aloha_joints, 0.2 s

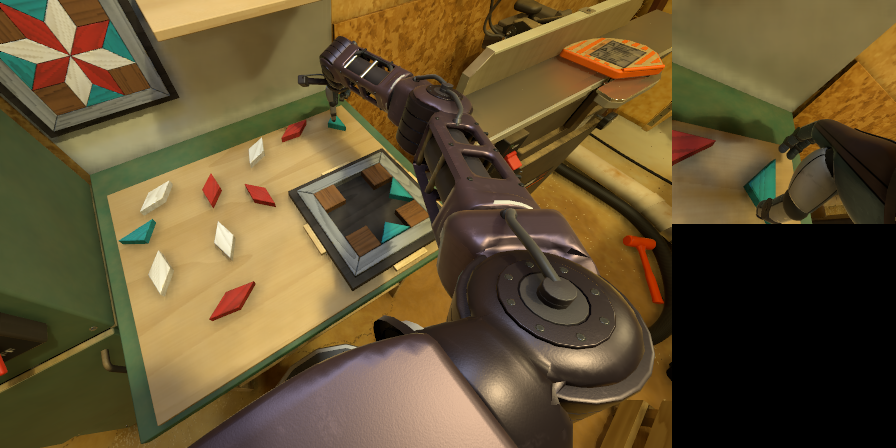R joints 74 39 -74 45 52 -57 45, 671 -379 59, 0 1 -100, 85 -52 -1, 56, tips 12 5 105, 20 74 106, 6 74 105, -8 34 56, -18 33 50. Torso joints 559. Base. Head -32 58. Camera 110 -39 525, 45 -28 -85, -53 -85 0
[1.292, 0.676, -1.287, 0.784, 0.909, -0.995, 0.784, 0.70, 0.012, 0.005, 0.105, 0.020, 0.074, 0.106, 0.006, 0.074, 0.105, -0.008, 0.034, 0.056, -0.018, 0.033, 0.050, 0.559, 0.000, 0.000, 0.000, -0.557, 1.013]

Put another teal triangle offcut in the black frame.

[1.280, 0.653, -1.287, 0.739, 0.900, -0.962, 0.777, 0.70, 0.012, 0.005, 0.105, 0.020, 0.073, 0.106, 0.006, 0.074, 0.105, -0.008, 0.034, 0.055, -0.018, 0.033, 0.050, 0.559, 0.000, 0.000, 0.000, -0.557, 1.013]
